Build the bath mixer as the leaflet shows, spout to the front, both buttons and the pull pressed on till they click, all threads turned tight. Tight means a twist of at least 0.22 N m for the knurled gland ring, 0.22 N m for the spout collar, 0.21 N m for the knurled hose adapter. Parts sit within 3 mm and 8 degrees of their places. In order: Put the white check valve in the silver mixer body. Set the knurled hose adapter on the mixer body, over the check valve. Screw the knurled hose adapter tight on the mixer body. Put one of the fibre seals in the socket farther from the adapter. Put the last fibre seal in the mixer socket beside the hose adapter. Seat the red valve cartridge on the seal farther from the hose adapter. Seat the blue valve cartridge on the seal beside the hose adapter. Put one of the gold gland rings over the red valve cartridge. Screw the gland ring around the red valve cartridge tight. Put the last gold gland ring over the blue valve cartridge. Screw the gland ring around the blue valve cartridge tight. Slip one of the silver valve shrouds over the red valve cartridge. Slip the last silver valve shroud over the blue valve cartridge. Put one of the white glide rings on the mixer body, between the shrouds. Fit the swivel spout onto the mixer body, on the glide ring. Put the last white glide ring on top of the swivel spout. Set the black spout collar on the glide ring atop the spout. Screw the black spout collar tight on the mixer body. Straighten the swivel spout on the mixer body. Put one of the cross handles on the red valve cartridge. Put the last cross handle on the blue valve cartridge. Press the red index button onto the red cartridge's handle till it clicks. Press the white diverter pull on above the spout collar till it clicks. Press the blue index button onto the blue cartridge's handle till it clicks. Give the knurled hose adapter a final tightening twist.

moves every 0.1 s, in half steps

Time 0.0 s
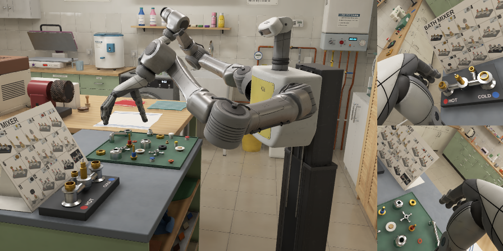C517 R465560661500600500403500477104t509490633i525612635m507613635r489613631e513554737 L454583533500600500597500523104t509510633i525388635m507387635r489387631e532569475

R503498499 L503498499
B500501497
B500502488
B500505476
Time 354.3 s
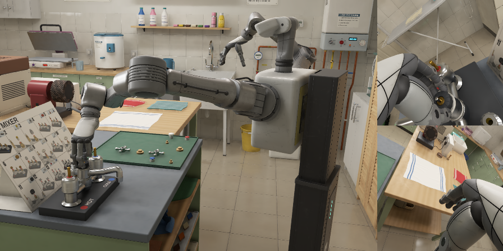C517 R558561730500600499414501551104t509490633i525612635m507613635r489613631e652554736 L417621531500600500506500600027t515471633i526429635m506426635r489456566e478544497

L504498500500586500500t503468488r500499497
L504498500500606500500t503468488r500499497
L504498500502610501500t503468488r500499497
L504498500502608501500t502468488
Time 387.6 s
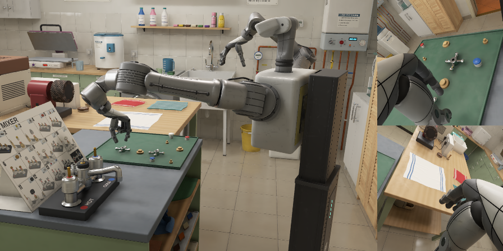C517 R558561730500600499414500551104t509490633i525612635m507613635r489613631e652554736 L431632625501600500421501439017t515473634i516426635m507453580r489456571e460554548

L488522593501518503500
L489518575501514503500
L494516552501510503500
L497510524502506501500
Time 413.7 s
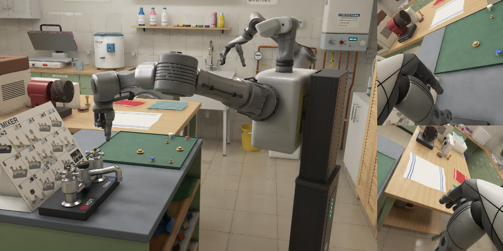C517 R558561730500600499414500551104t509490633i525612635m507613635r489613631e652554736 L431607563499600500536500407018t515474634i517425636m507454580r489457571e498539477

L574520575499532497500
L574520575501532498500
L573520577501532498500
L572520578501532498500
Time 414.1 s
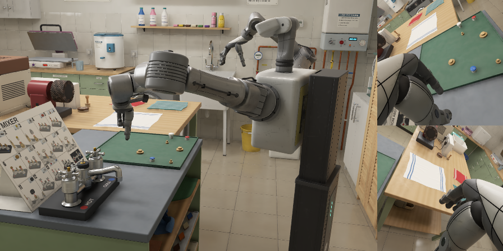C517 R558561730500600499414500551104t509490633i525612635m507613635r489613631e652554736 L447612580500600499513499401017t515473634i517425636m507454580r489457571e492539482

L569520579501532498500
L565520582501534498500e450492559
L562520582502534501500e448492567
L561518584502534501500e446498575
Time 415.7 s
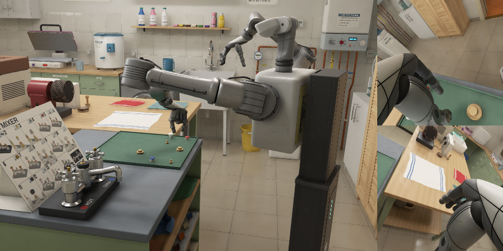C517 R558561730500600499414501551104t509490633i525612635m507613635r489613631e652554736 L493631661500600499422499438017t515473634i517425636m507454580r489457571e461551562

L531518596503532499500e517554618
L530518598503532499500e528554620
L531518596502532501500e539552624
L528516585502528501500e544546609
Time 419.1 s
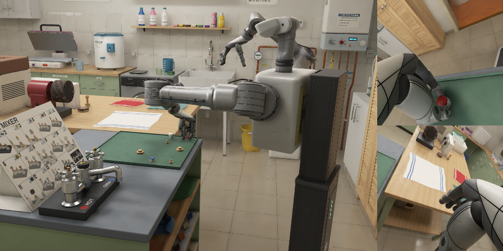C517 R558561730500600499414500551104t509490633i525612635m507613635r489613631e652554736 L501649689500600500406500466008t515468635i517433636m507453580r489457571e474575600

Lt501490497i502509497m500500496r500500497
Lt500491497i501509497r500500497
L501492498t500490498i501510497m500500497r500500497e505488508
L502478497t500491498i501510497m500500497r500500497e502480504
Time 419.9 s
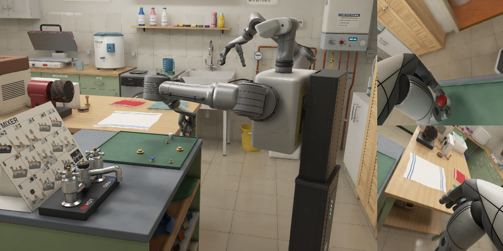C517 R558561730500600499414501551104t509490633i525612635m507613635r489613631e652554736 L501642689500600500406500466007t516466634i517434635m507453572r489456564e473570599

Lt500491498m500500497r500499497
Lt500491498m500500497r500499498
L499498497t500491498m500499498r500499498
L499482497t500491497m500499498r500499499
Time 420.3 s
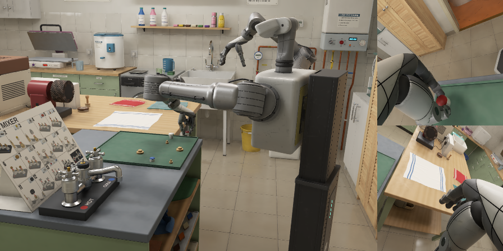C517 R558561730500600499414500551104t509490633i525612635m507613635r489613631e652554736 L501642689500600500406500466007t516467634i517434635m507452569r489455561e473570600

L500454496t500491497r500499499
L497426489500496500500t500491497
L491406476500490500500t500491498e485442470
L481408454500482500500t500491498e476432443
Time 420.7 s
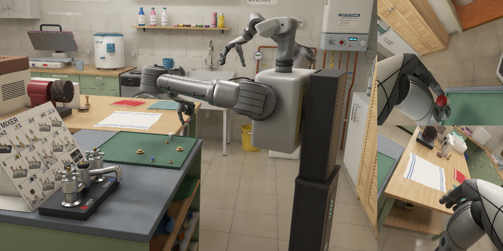C517 R558561730500600499414500551104t509490633i525612635m507613635r489613631e652554736 L500626686500600500408500461007t516466634i517434635m507452568r489454560e471562595

L470424433500474500500t500491498e468440418
L460448415500466500500t500491498e466450398
L455468405500462500500t500491498e470454384
L453484399501460498500t500491498e478460382
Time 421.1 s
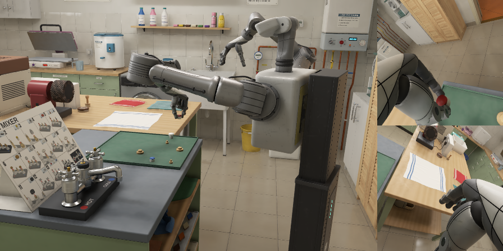C517 R558561730500600499414500551104t509490633i525612635m507613635r489613631e652554736 L491616668499600500421500439007t516467634i517434635m507452568r489454560e464549573

L455492400499460497500t500491497
L454492398498460499500t500491497
L454492398498460499500t500491497e506466386
L453494399500460500500t500491498e514464387
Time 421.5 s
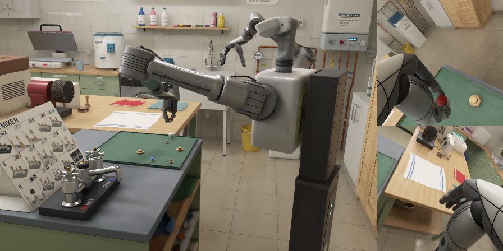C517 R558561730500600499414500551104t509490633i525612635m507613635r489613631e652554736 L480615647500600500443500418007t516466633i517434635m507452568r489454560e463541546

L453494399500460500500t500491498
L453494399498458499500t500491498
L453494399497458501500t500491498e533480399
L453492399499460502500t500491498e539482400
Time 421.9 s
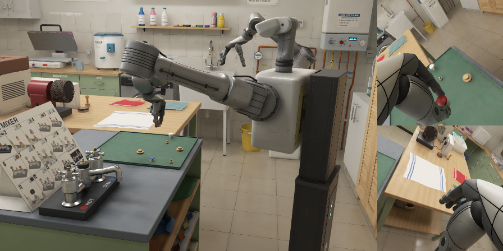C517 R558561730500600499414500551104t509490633i525612635m507613635r489613631e652554736 L470614625500600500471500404007t516467634i517434635m507452568r489454560e469535522

L455492400500460500500t500491498e543492402
L453494399500460500500t500491497e545498406
L454494398497460501500t500491497
L453494399497458501500t500491497
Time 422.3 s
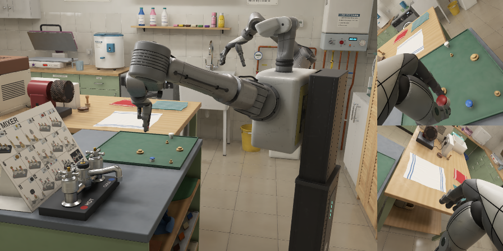C517 R558561730500600499414500551104t509490633i525612635m507613635r489613631e652554736 L460612604500600500501500400007t516466634i517434635m507452568r489454560e479534500

L455494400500458500500t500491498
L453494399500460500500t500491498
L453494399497460501500t499491498
L454494402497460501500t499491498
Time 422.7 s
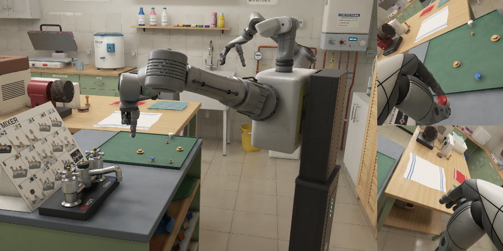C517 R558561730500600499414500551104t509490633i525612635m507613635r489613631e652554736 L449611583500600500532500405007t516467634i517434635m507452568r489454560e491538483

L455494400499460502500t499491498
L455492400499460502500t499491497
L452492401500458500500t499491497
L452492401500458500500t499491497
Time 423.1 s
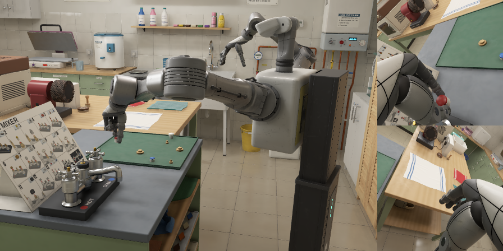C517 R558561730500600499414500551104t509490633i525612635m507613635r489613631e652554736 L439610561501600501559500419007t516466634i517434635m507452568r489454560e504541472

L454492402497460501500t499491498
L454494402497460501500t499491498
L454494402499460502500t499491498e531512479
L455492400499458502500t499491498
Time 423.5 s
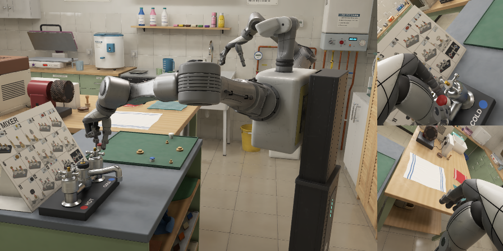C517 R558561730500600499414500551104t509490633i525612635m507613635r489613631e652554736 L430609543500600500578500438007t516467634i517435635m507452568r489454560e512543466

L454492402499458502500t499491498
L452494401497460501500t499491497
L454492402497460501500t499491497
L455492408499460502500t499491497
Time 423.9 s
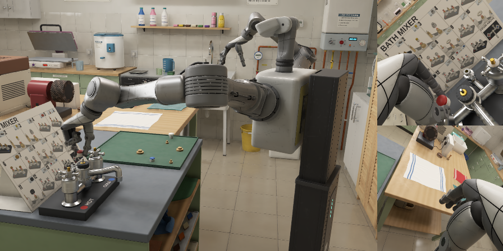C517 R558561730500600499414500551104t509490633i525612635m507613635r489613631e652554736 L419608521501600500593500464007t516466634i517434635m507452568r489454560e517544464

L462496416499464502500t499491498
L472504439499474502500t499491498
L487514471t499491498
L498516496t499491498
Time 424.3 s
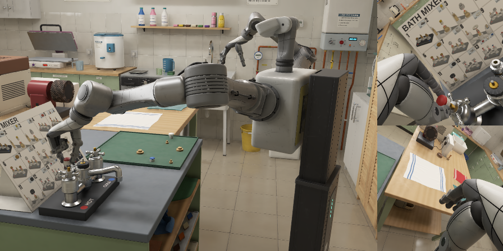C517 R558561730500600499414500551104t509490633i525612635m507613635r489613631e652554736 L413610508500600500599500483007t516467634i517435635m507452568r489454560e517543464

L502514501t499491497
L503510502t499491497
Lt499491497
L502498501500500500500t499491498
Lt499491498
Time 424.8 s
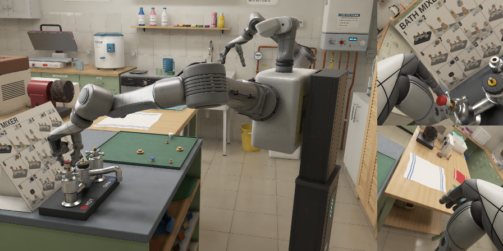C517 R558561730500600499414500551104t509490633i525612635m507613635r489613631e652554736 L413612508500600500598500483007t516466633i517435635m507452568r489454560e516543464

Lt499491498
Lt499491498
Lt499491498
L502498501t499491497
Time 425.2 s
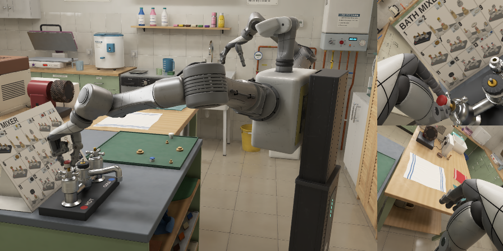C517 R558561730500600499414500551104t509490633i525612635m507613635r489613631e652554736 L413612508500600500598500483007t516467634i517435635m507452568r489454560e516543464

Lt499491497
L502498501t499491497
Lt499491498
Lt499491498
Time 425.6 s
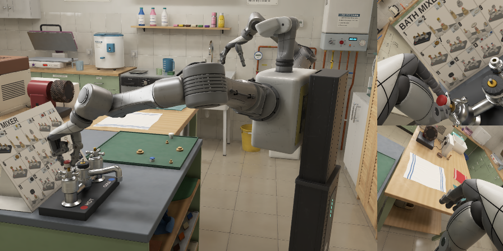C517 R558561730500600499414500551104t509490633i525612635m507613635r489613631e652554736 L413612509500600500598500483007t516466634i517435635m507452568r489454560e516543465

Lt499491498
L505500499499500506500t499491498
L509502501498500511500t499491498
L509504501t499491497
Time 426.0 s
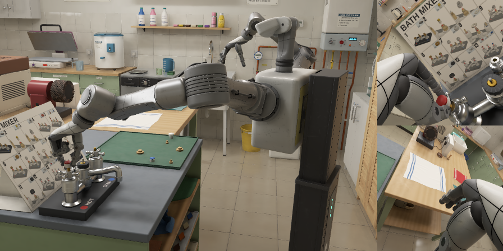C517 R558561730500600499414501551104t509490633i525612635m507613635r489613631e652554736 L413612509496600499598504482007t516467634i517435635m507452568r489454560e518543464

L505506499t499491497
L503506499t498491497
Lt498491498
Lt498491498
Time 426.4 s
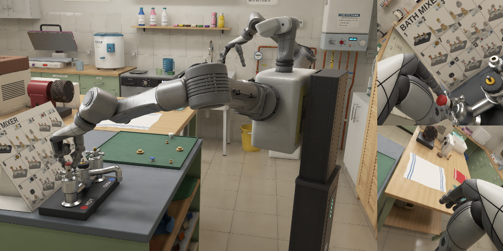C517 R558561730500600499414501551104t509490633i525612635m507613635r489613631e652554736 L414613509496600499598504483007t516467634i517435635m507452568r489454560e518543464

Lt498491498
L503498499t498488497i502512496m500500501
L503502499t500480494i504520493r500500501
L503508499t500476491i504524490
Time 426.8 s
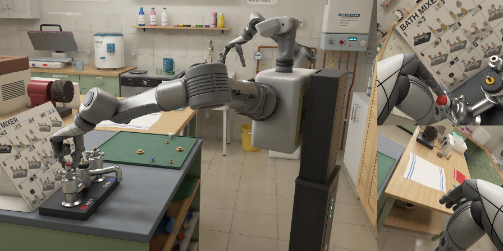C517 R558561730500600499414500551104t509490633i525612635m507613635r489613631e652554736 L414614509495600499598504483006t516466634i517435635m507452568r489454560e518543464

L502512501t500476491i504525490
L502512501t500476491
L503512499t500476491m500500499r500500499
L503514499t500476491
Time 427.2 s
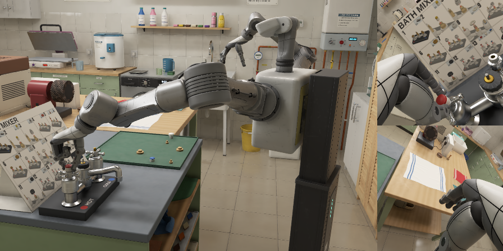C517 R558561730500600499414500551104t509490633i525612635m507613635r489613631e652554736 L414616509495600499598505483005t516465633i517435635m507452568r489454561e517543464

Lt500477491
L501512498t500477491
Lt500477492
L503512499t500477492i504525489
Lt500477492
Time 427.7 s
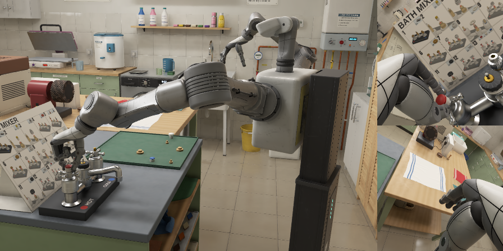C517 R558561730500600499414500551104t509490633i525612635m507613635r489613631e652554736 L414616509495600499598505483005t516465633i518435635m507452567r489454560e517543464

L503508499t500477492
L503502499t500477492i503525490
L503498499t500476492
L503494499t500476492
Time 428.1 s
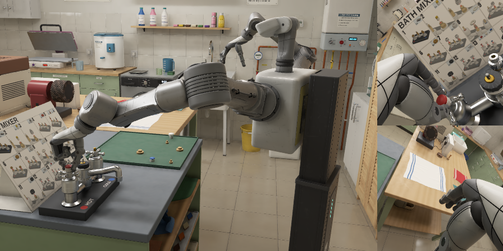C517 R558561730500600499414500551104t509490633i525612635m507613635r489613631e652554736 L414616509495600499598504483006t516465634i518435635m507452567r489454560e517543464

Lt500476491
Lt500476491
Lt500476491
Lt500476491
Lt500478492i503523490
Lt500481494i502520492
L502498501t500487496i502514495
Lt500495499i501505499
L503498499t500499500i501500500
Lt500500499i500499500
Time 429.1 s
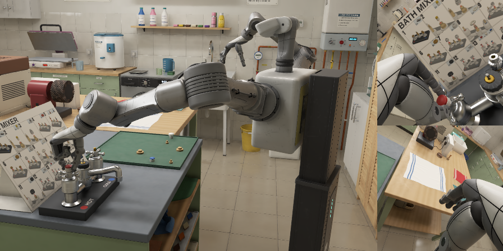C517 R558561730500600499414500551104t509490633i525612635m507613635r489613631e652554736 L414615509495600499598504483008t516467634i518433636m507452567r489454560e517543464

Lt500500499
Lt500501500i500500499
Lt499502500i500498500
Lt499506500i500492500m500501504r500501503
Li499493500m500502507r500502506
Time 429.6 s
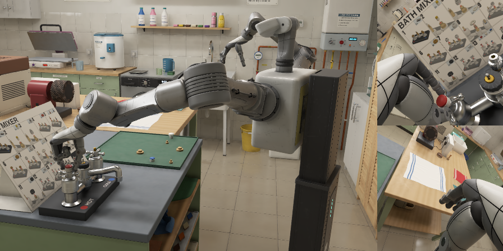C517 R558561730500600499414500551104t509490633i525612635m507613635r489613631e652554736 L414615509495600499598504483015t515471634i518428636m507453570r489455562e517543464

Lt500503501m500502508r500502508
L503494499i499499500m499500507r500501506
L503478499500500496500m499499505r500501505e498506499
L503462499502500492500m500499504
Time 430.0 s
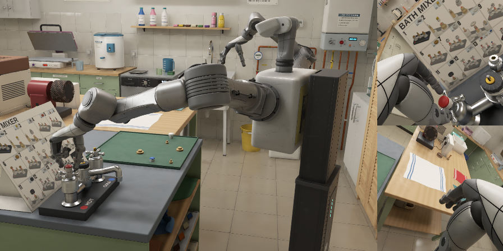C517 R558561730500600499414500551104t509490633i525612635m507613635r489613631e652554736 L414613509498600500598502483018t515473635i517425636m507453578r489457570e517544464

L503468499502500492500r500500502
hold
hold
Lt501496500i500502500
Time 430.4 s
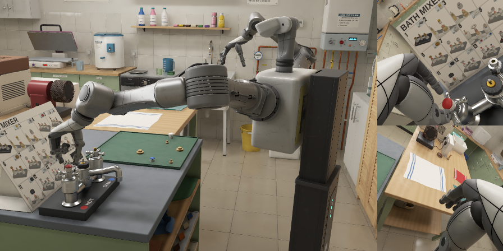C517 R558561730500600499414500551104t509490633i525612635m507613635r489613631e652554736 L414610509500600500598500483018t515473635i517425636m507453580r489456571e517544464

Lt501493500i500506500
hold
Lt501494500i500506500
Lt501494500i500506500
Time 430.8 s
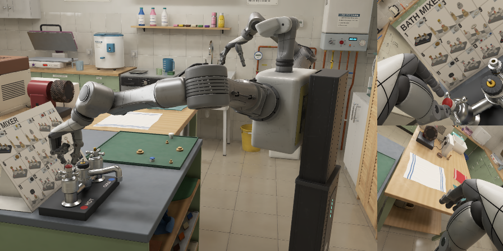C517 R558561730500600499414500551104t509490633i525612635m507613635r489613631e652554736 L414610509500600500598500483006t516465635i517432636m507453580r489456571e517544464

Lt501494500i500506500
Lt501495500i501506500
Lt501494500i501506500
Lt501495500i501506500
